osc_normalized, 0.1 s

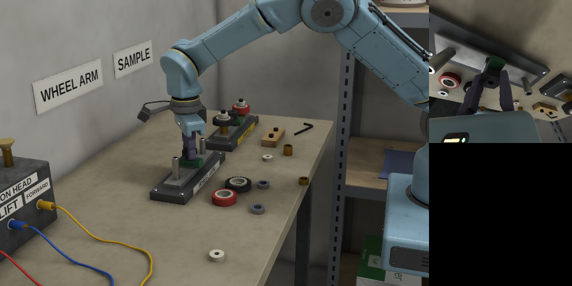R 617 148 919, 0 0 -100, 61 -79 0, 30. Camera 190 1119 1337, 33 -87 -36, -94 -34 -3

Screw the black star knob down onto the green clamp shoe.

[0.000, 0.000, 0.000, 0.001, -0.001, -0.021, 0.96]
